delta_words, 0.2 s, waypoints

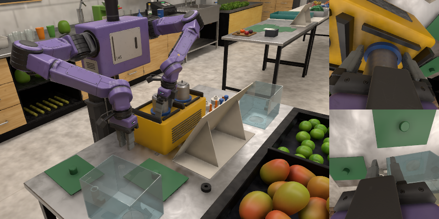R -165 552 823, 0 100 1, 83 0 -56, 30. L -27 547 1087, -18 98 10, -47 0 -88, 94. Base. Camera 718, -2 45 89, 100 4 0

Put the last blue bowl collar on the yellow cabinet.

R right 1 up 1 tipaway 0 L up 28 tipaway 0 B501500500
